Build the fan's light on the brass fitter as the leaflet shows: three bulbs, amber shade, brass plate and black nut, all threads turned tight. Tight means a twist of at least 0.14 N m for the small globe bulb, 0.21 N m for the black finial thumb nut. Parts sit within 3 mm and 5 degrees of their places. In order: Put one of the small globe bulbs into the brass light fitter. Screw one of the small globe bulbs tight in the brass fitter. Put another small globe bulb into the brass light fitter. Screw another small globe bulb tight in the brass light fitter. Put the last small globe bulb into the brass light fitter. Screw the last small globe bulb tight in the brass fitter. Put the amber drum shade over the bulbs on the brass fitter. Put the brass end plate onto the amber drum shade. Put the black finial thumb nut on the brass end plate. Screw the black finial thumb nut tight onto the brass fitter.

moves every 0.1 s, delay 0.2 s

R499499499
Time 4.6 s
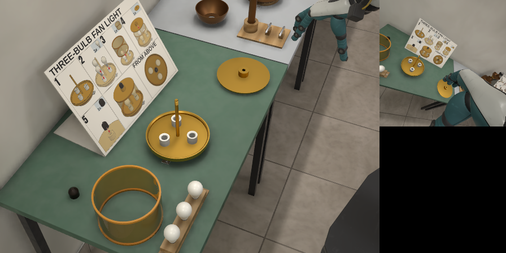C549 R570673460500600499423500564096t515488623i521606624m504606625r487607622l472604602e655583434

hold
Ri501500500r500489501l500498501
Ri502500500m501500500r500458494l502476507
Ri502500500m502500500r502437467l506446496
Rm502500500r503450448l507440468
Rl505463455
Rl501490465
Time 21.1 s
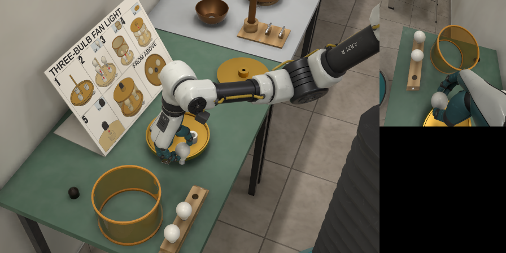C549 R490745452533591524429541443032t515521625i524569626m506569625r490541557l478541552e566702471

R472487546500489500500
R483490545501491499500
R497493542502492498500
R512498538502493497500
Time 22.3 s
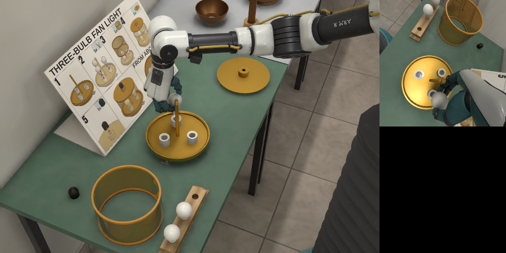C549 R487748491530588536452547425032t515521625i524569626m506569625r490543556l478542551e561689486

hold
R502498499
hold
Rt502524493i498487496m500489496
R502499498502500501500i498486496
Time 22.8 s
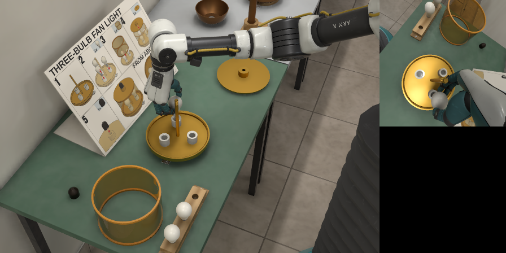C549 R487749492529588537453547425032t515521625i524569626m506569625r490543556l478542551e561690486

R503500497
R503503498501500501500
R501504499
R501507499
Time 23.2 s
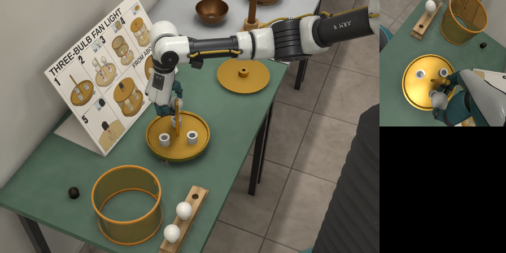C549 R488750491528588538453548426032t515522624i524569626m506569625r490543556l478542551e562690486

R501507499
R501507500
R500504500501507500500
R499501500501518500500
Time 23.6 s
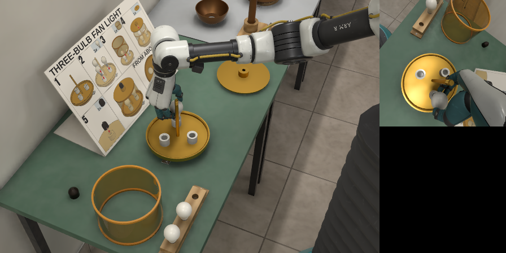C549 R488754491528588538453547426032t515522624i524569626m506569625r490543556l478542551e562691484

R499500502500531500500
R499500503500543500500
R499499504500551500500
R500499505500554501500
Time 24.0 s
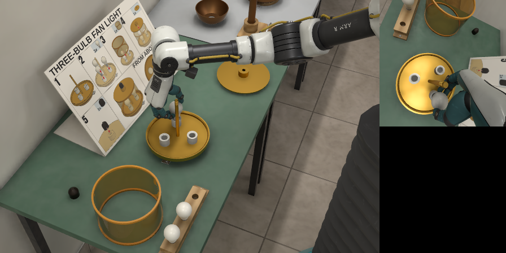C549 R487754491542588524427548451032t514521624i524568626m506569625r490543556l478542551e562691485

R501499505500554501500
R502499505500554500500
R503499505500553500500
R504499505500554500500
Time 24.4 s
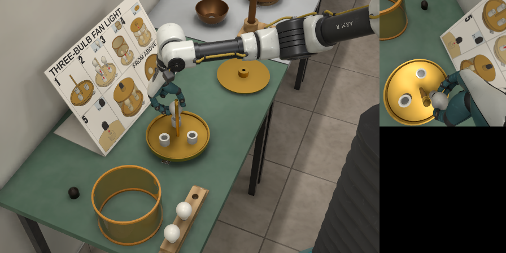C549 R487754492546588488413547516032t514521624i524568626m506569625r490543556l478542551e566691489

R505499504500553500500t505525494
R506499503500553499500
R506499502500554499500
R507499501500554500500
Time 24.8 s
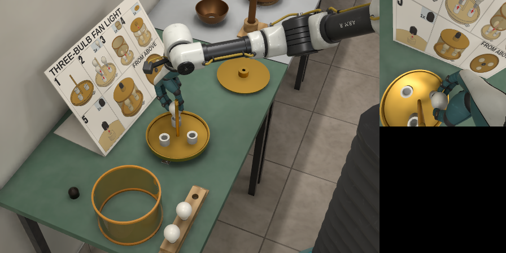C549 R487754494524588459450548572032t515521624i524568626m506569625r490543556l478542551e571692493

R507499500500553500500
R507499499500553500500
R506499497500553499500
R506499496499554499500
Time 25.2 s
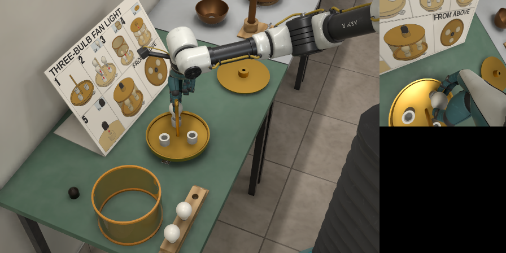C549 R488754494488588454515548587032t516521625i524568626m506569625r490543556l478542551e573693493

R504499497499542500500
R502499498500521500500
hold
hold
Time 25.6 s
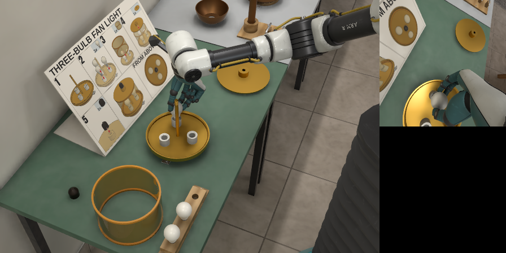C549 R489754493465588467560548564032t516521625i524568626m506569625r490543556l478542551e572694491

Rt502519496i499491498m500493498
Rt501507499i500497499m500497499
Rt500499500i500501500m500501500
R500499500500496500500t500497500i500503500m500503500
R498498500500477500500t500495500i500505500m500505500
R497498501501456501500i499507500m500506500r500498504l500498504
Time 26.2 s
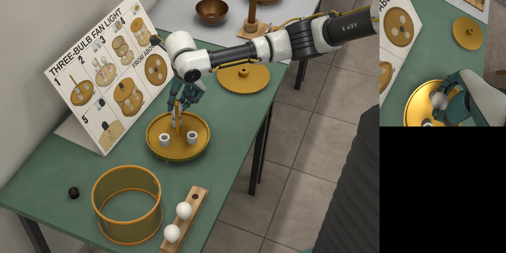C549 R489754493465588467560548564036t516519625i524569626m506570625r490543556l478542551e572694491

R496498501501446501500t500499500i499505500l500499503
R496498500501444501500t500502500m500502500r500498507l501498506
R495498499501444501500
R496498498501445501500t499502500r500500504l500500503
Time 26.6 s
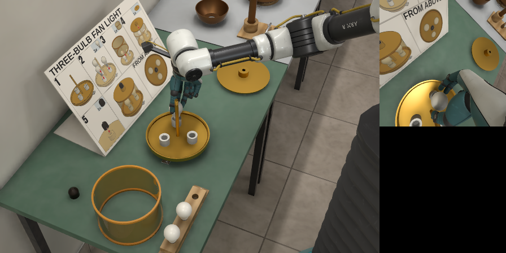C549 R488754494490588453511548587045t516516625i523576626m506576625r490541559l478540554e573692493

R496498497500447501500i500499500r500500502l500500502
R496498496500447501500r500500502l500500502
R497498496501448500500r500500502
R498498495501449500500
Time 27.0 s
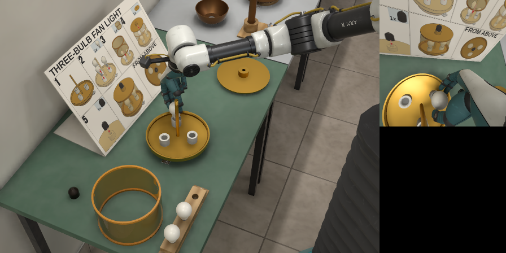C549 R488754493526588460445547568043t515518625i523576626m506576625r490540564l478539558e571691493

R499498494500449500500
R500498494500447501500
R501498494500445501500
R501498494500446500500
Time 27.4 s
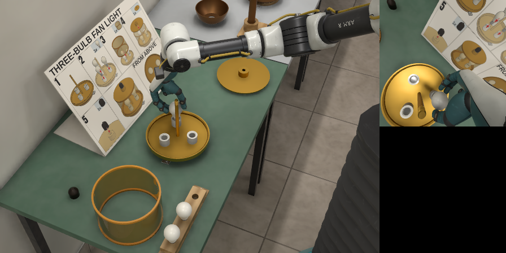C549 R487754493546588488413547512043t515518625i523575626m506576625r490541566l478539559e566691490

R502498494501446500500
R504498494500445500500
R505498496500452500500
R503498498500473500500
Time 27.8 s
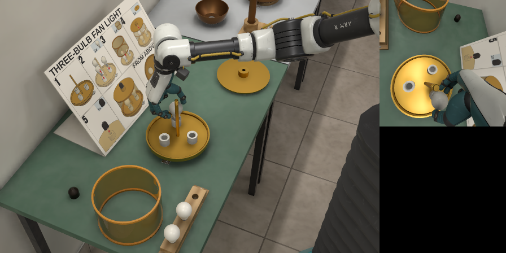C549 R487754492540588525430547446043t515518625i523575626m506576625r490541566l478539559e562691484

hold
hold
hold
hold
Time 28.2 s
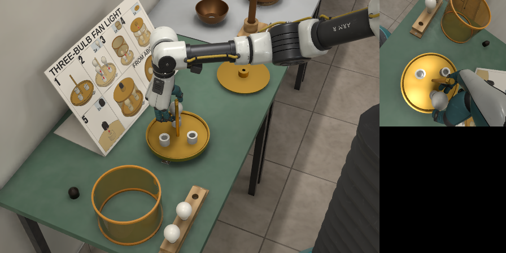C549 R488754492530588537453547425043t515518625i523575626m506576625r490541566l478539559e560691483

hold
R502497500
hold
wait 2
Rt500506500i500494500m500495500
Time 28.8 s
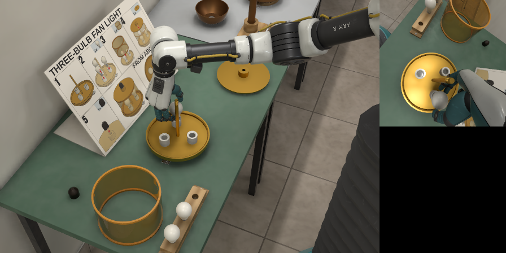C549 R488754492530588537452547426043t515518625i523575626m506576625r490541566l478539559e561691483

hold
Rt500506500i500494500m500495500
Rt500504499i500497499m500499499
Rt501513497i500493498m500495498r500500498l501500498
R501498500500503500500t502521494i499489497m500491497r500500497
R500498501500522501500t502524493i499488497m500489497r500500497l501500497
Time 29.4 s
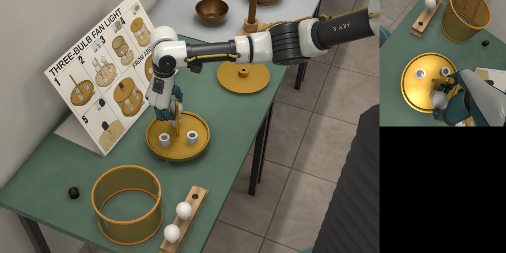C549 R488754492530588537452547426035t515521625i524571626m506573625r490541566l478539559e561691483

R499498502500544501500i498487497r500500497
R498498504500554500500r500500497l500500498
R499498505500555500500m499489497r500500497l500500498
R500498505500554500500r500500497l500500498
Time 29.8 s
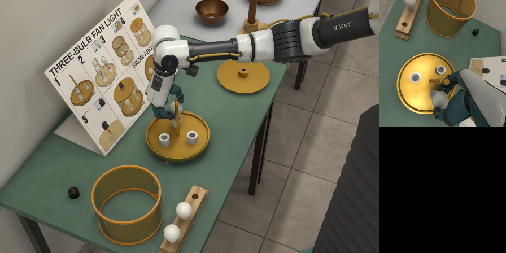C549 R488754492542588521426547451033t514523624i524571625m507572625r490540562l479539556e563691487

R501498505500554500500
R502498505500554500500r500501497l500501498
R503498505501552500500
R504498504501552500500
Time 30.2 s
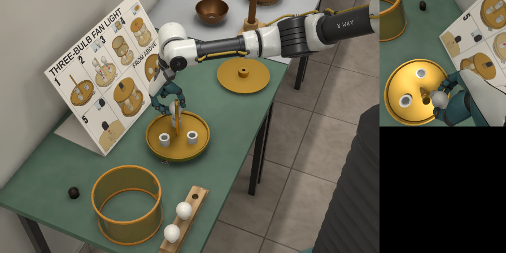C549 R487754493544588485414547518033t515523624i524570625m506572625r490540559l479539554e568691492

R505498504500552500500r499501499l500501498
R506498503500552500500
R506498502500553499500
R507498501499554499500r500501499l500501500
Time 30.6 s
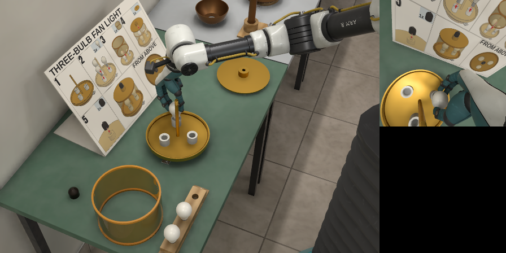C549 R488754493521588458450547573033t515523624i524570625m506571625r490542557l478541552e573691494

R507498500500556500500
R507498499500556499500
R507498498499557499500
R506498497499549500500
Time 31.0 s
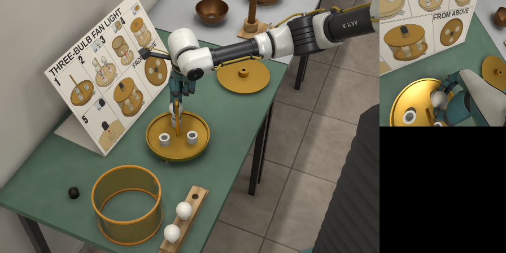C549 R488755493485588455517547587033t515523624i524570625m506571625r490543556l478542551e574693493

R505497498500527499500
R503497499500509499500
hold
hold
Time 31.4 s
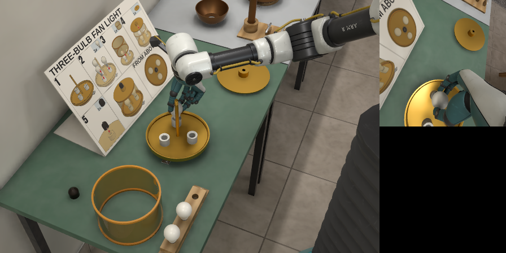C549 R489755493464588470560547565033t515522624i524570625m506571625r490543556l478542551e572695490

Rt502515497i499493499m500494499
Rt500503500i500499500m500499500
Rt500498500i500502500m500502500
R502498500500496500500t500497500i500504500m500504500
R500498501500477500500t500497500i500505500m500504500
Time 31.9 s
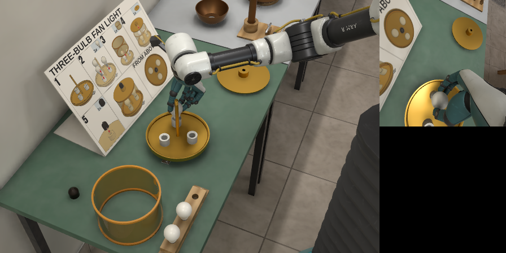C549 R489754493464588470560547565036t514520625i524571626m506572625r490543556l478542551e573695491

R498498501500456500500i500503500m500502500
R496498501500445500500
R495499501500443500500i500501500r500500503l501498502
R495499499500444500500r500499504l500499503
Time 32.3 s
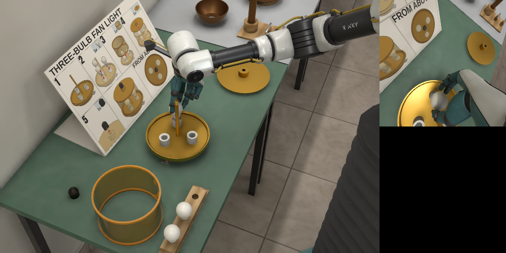C549 R489754494489588454510547588042t514518625i524575626m506575625r490543556l478542551e574693493

R495498497500446500500r500498507l501498505
R496497497501446500500l500499504
R497497497501448500500t501500500m500501500r500501503
R497498496500448500500r500500502l500500502
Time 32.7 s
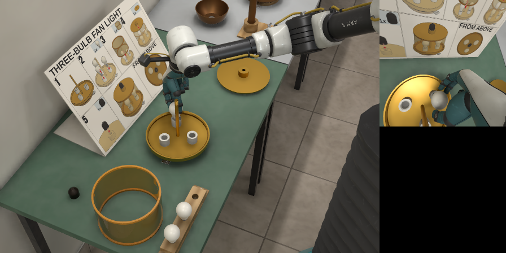C549 R488754493521588458452547574043t514517625i524576626m506575625r490541563l478540556e572691494

R498499495500449500500r500500502
R499499494500449501500l501500502
R500498494500448501500r500499501
R501498494500448500500r500499501
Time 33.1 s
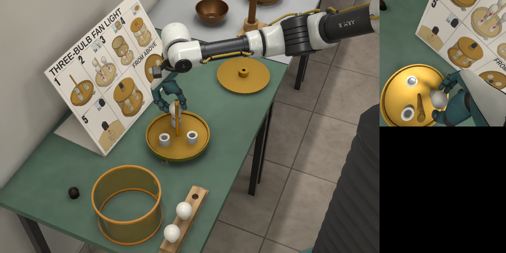C549 R487754493546588488413547512044t515517625i524576626m506576625r490541565l479540559e568691491

R501498494500447500500
R502498494500446500500
R504498495500445500500l500499501
R504498496500451501500
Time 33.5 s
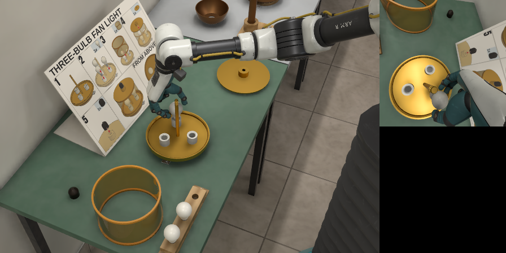C549 R487754492543588519424547454044t515517625i524576626m506576625r490540566l479540559e563691486

R503498498500470501500
hold
hold
R501498499
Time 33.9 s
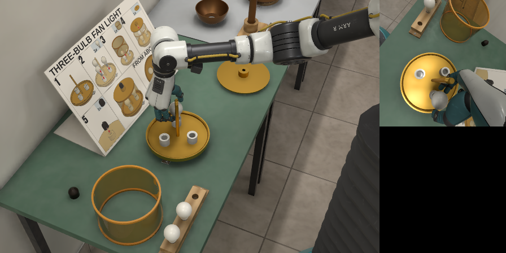C549 R488754492529588537453547425044t515517625i524576626m506576625r490540566l479539560e561691484

Rt500506500i500494500m500495500
hold
Rt500506500i500494500m501495500
Rt500500499i500499500m501495500
Rt500507498i499496499m500498499l500500499
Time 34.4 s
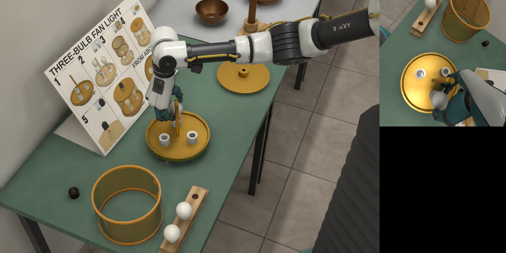C549 R488754492529588536452547425036t515521625i524572626m506572626r490540566l479539560e561691483

Rt501516496i499492498m499494498r500501498l501501498
R502498500501506500500t502522495i499489497m499492497r500500497l501500497
R500498502500527500500t502518496i499491498m500493498r500500497l501501497
R499498503500547500500r500500497
R499498504500555500500i499491498r500500497l501500498
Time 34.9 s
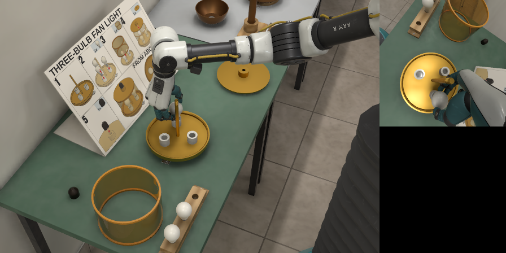C549 R488755492535588531441547434033t514522624i524571625m506571625r490540563l479539557e561691484

R500498505500554500500t503520495i499489497m500491497r500500497l500500498
R501498505500554500500t504522494i498488497m500490497r500500497l500500498
R502498504500552500500t504524494r500501497l500500498
R503498504501552500500r500501497l500501498
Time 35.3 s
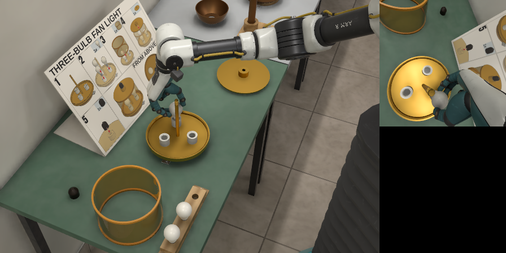C549 R487755492547588497412547495033t515523624i524571625m506571625r490540560l479540554e566691489

R504498504500552500500t503523494i499487497l500501498
R504498503500552500500
R505498503500551500500m499489496r499501499l500501499
R505498502500552500500
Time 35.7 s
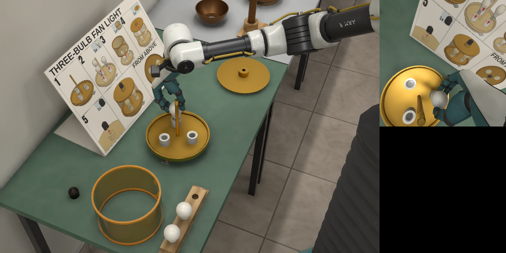C549 R488755493532588465433547557033t515523624i525571625m507571625r490541557l479541552e571691493

R506498501500553500500
R506498500500554500500m500490497r500502499
R506498499500556500500
R506498498499557499500
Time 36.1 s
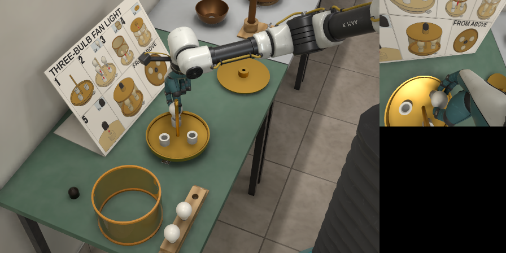C549 R488755493498588453492547588033t516523624i525571625m506571625r490542556l478541551e574692494

R506498497499557500500
R505498497500546500500
R503498498500525500500
hold
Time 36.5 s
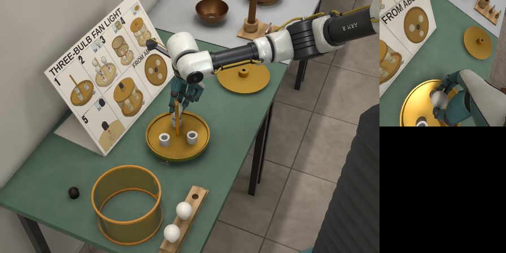C549 R489755493466588467555547569033t516523624i525571625m506570625r490543556l478542551e573695491

hold
Rt502516496i498491498m500493498
Rt501506499i499497499m500498499
R501498500t500499500i500501500m500501500
R501498500500496500500t500498500i500503500m500503500
R499498501500477500500t500496500i500505500m500505500
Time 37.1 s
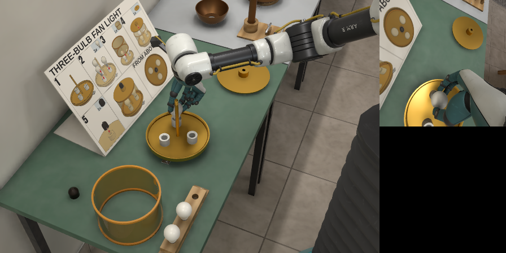C549 R489755493464588469560547565034t515521625i524571625m506571625r490543556l478542551e573695490

R497498502500456500500m500504500
R496498502500446500500m500502500r500499501l500499501
R496498501501444500500r500500503l500499504
R496498499501445500500r500498506l500499503
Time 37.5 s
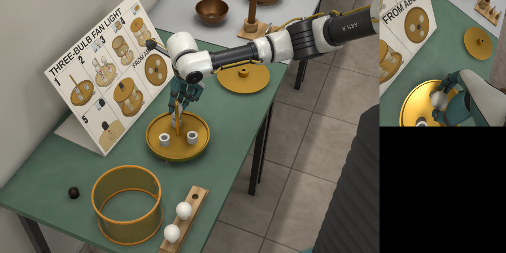C549 R489755493480588457528547584043t515518625i524576625m506576625r490543556l478542551e573693493

R496498498500445500500t500501500i499500500r500499503l501499506
R495498497500447500500r500497504l501499504
R496498497500448501500r500498504l501499504
R497498496500448501500
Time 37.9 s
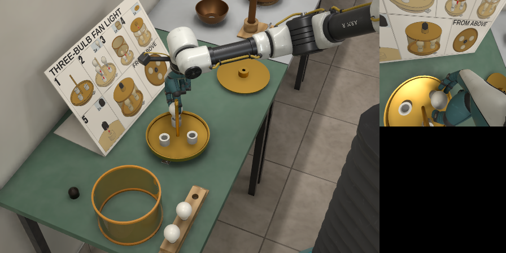C549 R488755493518588456459547578043t515517625i524576625m506576625r490541561l478540557e572692493

R498498496501448500500
R499498494501448500500r500501501
R500499494500448500500r500501501
R501499494500448500500
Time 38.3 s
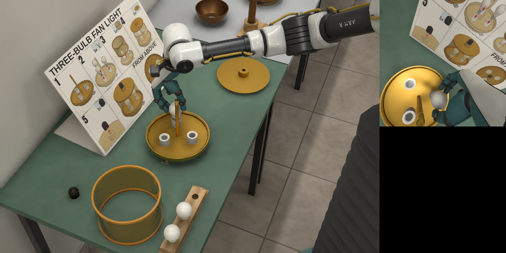C549 R487755493543588480417547529043t515518625i524576625m506576625r490539565l479539559e567691490

R501498494500447501500r500500501
R502498494500446501500
R504498494500444500500
R504498495500451500500
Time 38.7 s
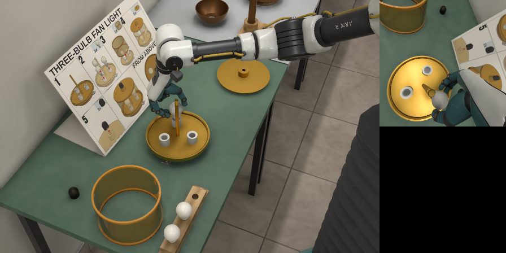C549 R487755492544588515420547462043t515518625i524576625m506576625r490540566l479539559e563691486

R503498498500470500500
R502498499
hold
hold
